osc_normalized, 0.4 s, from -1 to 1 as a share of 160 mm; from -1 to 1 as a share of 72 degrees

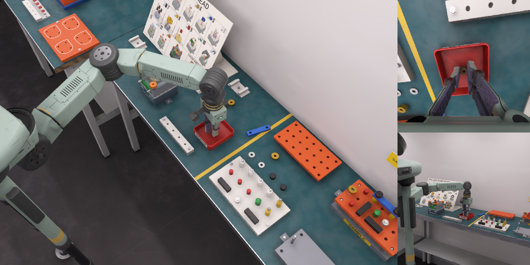R 676 -365 34, 0 0 -100, 43 90 0, 14. Base. Camera 48 -783 1144, 44 34 -83, 58 -82 -3

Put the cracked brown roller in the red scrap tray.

[0.001, -0.002, -0.022, 0.000, 0.000, 0.000, 0.80, 0.000, 0.000, 0.000]
